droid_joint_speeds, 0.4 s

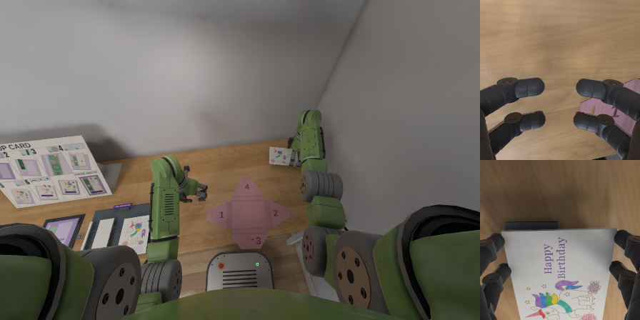R joints 12 17 54 24 141 116 -41, 600 -309 53, 0 0 -100, -99 17 0, 110, tips 18 -63 148, 18 63 148, -18 63 148, -18 -63 148. L joints 5 -43 75 75 139 137 -144, 391 180 55, 0 -17 -99, 0 -99 17, 27, tips 18 22 131, 18 -22 130, -18 -22 130, -18 22 130. Torso joints 759. Base. Head -2 55. Camera 106 -4 745, 57 -2 -82, -4 -100 0

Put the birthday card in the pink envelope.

[-0.22, -1.17, 0.85, 0.55, -0.20, 0.34, -0.08, 0.25, 0.000, 0.000, 0.000, 0.000, 0.000, 0.000, 0.000, 0.000, 0.000, 0.000, 0.000, 0.000, 0.00, 0.01, 0.00, -0.01, 0.00, 0.00, 0.00, 0.78, 0.000, 0.000, 0.000, 0.000, 0.000, 0.000, 0.000, 0.000, 0.000, 0.000, 0.000, 0.000, 0.000, 0.000, 0.000, 0.000, 0.00, 0.00]
